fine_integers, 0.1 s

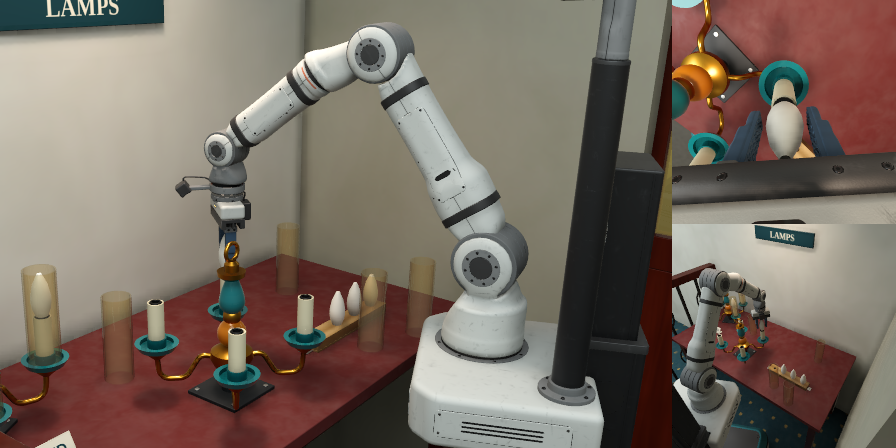R 576 -134 231, 0 0 -100, 49 -87 0, 45. Camera 92 1384 809, 16 -94 -30, -98 -18 4
57645,-13436,23110,30331,8013,-30,4503

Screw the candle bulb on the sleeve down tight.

57667,-13442,23069,27489,15111,-15,4503
